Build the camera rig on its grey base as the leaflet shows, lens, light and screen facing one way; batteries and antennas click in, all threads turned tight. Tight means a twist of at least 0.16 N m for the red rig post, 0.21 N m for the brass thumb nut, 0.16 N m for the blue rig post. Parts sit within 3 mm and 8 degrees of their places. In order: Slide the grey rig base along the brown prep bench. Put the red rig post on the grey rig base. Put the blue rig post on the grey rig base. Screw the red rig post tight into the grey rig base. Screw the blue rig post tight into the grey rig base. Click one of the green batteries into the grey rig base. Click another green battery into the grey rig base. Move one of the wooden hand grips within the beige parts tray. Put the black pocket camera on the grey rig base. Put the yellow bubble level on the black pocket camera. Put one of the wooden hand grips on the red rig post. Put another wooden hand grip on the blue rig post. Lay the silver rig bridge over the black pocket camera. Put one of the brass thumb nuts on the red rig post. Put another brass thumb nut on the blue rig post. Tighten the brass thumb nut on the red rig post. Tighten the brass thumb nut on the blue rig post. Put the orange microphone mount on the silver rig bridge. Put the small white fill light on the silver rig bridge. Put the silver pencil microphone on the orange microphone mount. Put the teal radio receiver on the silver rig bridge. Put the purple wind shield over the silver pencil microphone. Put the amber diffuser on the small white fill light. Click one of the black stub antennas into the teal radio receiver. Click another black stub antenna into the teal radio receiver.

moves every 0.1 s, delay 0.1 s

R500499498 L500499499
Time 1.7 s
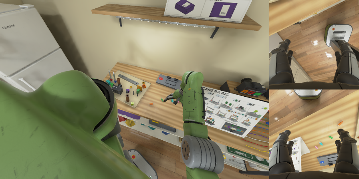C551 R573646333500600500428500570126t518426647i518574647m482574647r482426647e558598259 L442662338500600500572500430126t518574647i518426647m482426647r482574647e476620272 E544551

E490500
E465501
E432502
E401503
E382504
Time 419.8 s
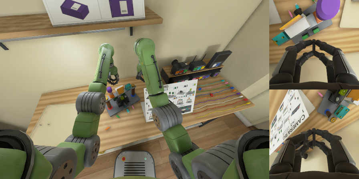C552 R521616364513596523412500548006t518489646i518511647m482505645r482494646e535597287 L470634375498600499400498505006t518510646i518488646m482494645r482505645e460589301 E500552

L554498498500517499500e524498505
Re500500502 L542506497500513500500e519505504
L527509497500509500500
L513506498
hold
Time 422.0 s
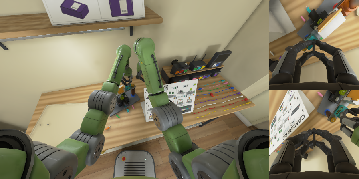C552 R520615364513596523412500548006t518489646i518511647m482505646r482494646e535596287 L486640375500600499402500522006t518510646i518488646m482494645r482505645e468592302 E500552

hold
hold
hold
L500502498t500483492i500524489m500520489r500479488
L500503498t500476486i500535480m500531480r500469479
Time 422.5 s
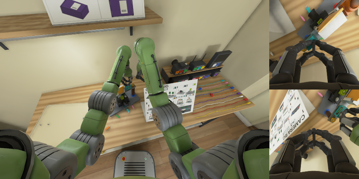C552 R520615364513596523412500548006t518489646i518511647m482505645r482494646e535596288 L486640375500600499402500522006t518510646i518488646m482494645r482505645e468592302 E500552

L500505498t500474485i500537478m500532478r500467477
L500507498
L500511498
L500514499
L500514499
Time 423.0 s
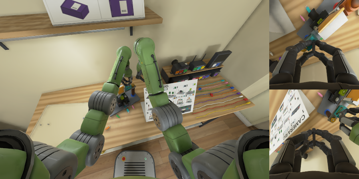C552 R520615364513596523412500548006t518489646i518511647m482505646r482494646e535596289 L486641376500600499402500522004t518509645i518488646m482495645r482504645e468593303 E500552

L500513498
L500509498
L500504499
L500502499
L500500498500500500500
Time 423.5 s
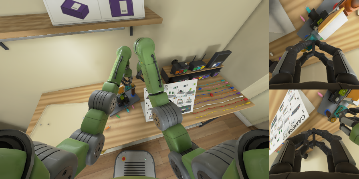C552 R520616364513596523412500548006t518489646i518511647m482505645r482494646e535596288 L486641375499600498402500522005t518509645i518488646m482495645r482504645e468592303 E500552

hold
L500500498i500537477m500532478
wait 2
Lt500487494i500521491m500518491r500482491
L500499498t500499500i500501500m500501500r500499500
Lt500501500i500499500m500499500r500501500
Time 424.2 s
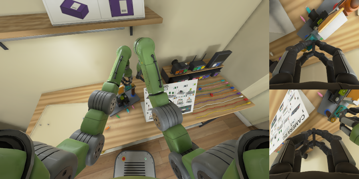C552 R520615364513596523412500548006t518489646i518511647m482505646r482494646e535596287 L486640375499600498402500522006t518510646i518488647m482494646r482505646e468592302 E500552

Lt500501500i500499500m500499500r500501500
Lt500501499i500499499m500499499r500501499
L500500499t500502499i500498499m500498499r500502499
Lt500509500i500492500m500490500r500511500
L500497499t500510500i500492500m500490501r500512501
L500483498t500506500i500495500m500491501
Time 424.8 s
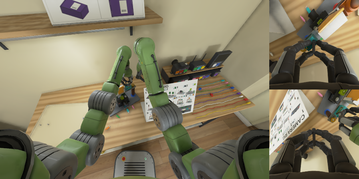C552 R520615364513596523412500548006t518489646i518511647m482505645r482494646e535596287 L486640375499600498402500522022t518519646i518480646m482486646r482514646e468592302 E500552

L500469498t500501501i500500501
L500464499i500502500
L500466498r500501500
L500478498m500499500
hold
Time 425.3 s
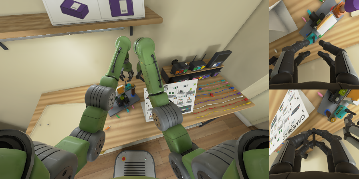C552 R520615364513596523412500548006t518489646i518511647m482505645r482494646e535596287 L486625375499600499402500522023t518520647i518480646m482481646r482519646e468581303 E500552

hold
L500500499
hold
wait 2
L499500498
hold
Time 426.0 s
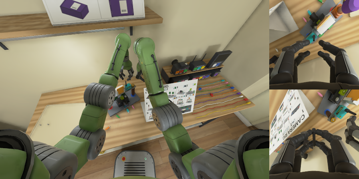C552 R520615364513596523412500548006t518489646i518511647m482505646r482494646e535596287 L486625375499600498402500522023t518520647i518480646m482481646r482519646e468581303 E500552

hold
hold
R487509505500507500500 L483498500511497498500
R474519512500514500500 L465496500522493495500
R465523514500518500500 L452502500520490496500
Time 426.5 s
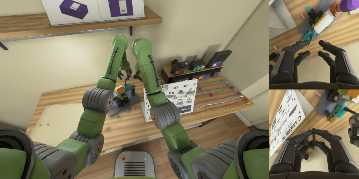C552 R515620367515597521418500557006t518489646i518511647m482505645r482494646e530598291 L478624375503599515401500517023t518520647i518480646m482480646r482519646e462590295 E500552

R462524515501520500500 L446514502510489498500
R463526516501520500500e478488515 L446523505499489500500e480525507
R467525516501518500500 L449525507490489501500
R474520514501515501500 L459521506485491501500
R483514508501511501500 L471515504482493501500
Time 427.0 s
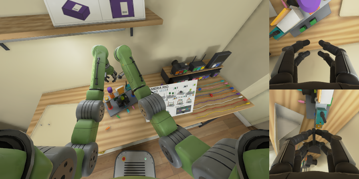C552 R498634375523596514442502582006t518489646i518511647m482505646r482494646e520596301 L452636378501599511400501497023t518520647i518480646m482480646r482519646e453598298 E500552

R490506503501506501500 L484506501486496501500
R497501499501502501500
hold
hold
hold
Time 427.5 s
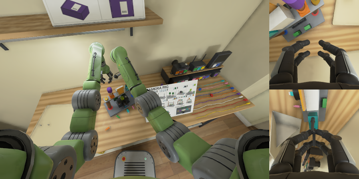C552 R495636376523596514447500585006t518489646i518511647m482505646r482494646e518596303 L447638379500600498400500494023t518520647i518480646m482480646r482519646e451592304 E500552

hold
R501500501
R501500501 L501499501
L502499500
R502499498
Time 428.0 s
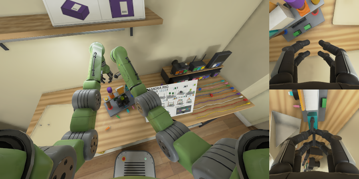C552 R495636377523596514447500585006t518489646i518511647m482505645r482494646e518596302 L447638379500600498400500494023t518520647i518480646m482480646r482519646e451592304 E500552

hold
hold
R503501498
R504502497501500501500
hold
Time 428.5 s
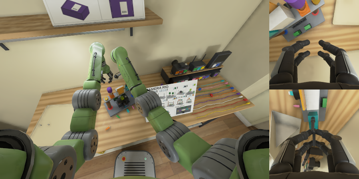C552 R496637376522596514447499585006t518489646i518511647m482505645r482494646e518597302 L447638379500600498400500494023t518520647i518480646m482480646r482519646e451592304 E500552

R502500498
hold
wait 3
R502499497
hold
hold
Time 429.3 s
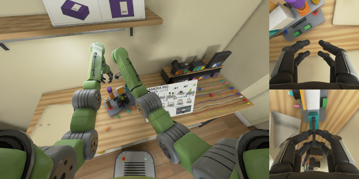C552 R496637376522596515447499585006t518489646i518511647m482505645r482494646e519598301 L447638379500600498400500494023t518520647i518480646m482480646r482519646e451592304 E500552

R501498498
hold
hold
R501500499500500499500
R500501500501500499500
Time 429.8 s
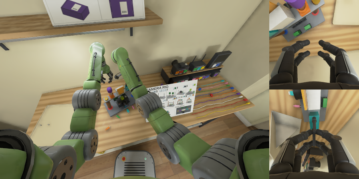C552 R496637376522596515447500585006t518489646i518511647m482505645r482494646e518598302 L447638379500600498400500494023t518520647i518480646m482480646r482519646e451592304 E500552

R500503500
R501504499
R501505498
R501505498
R501504498
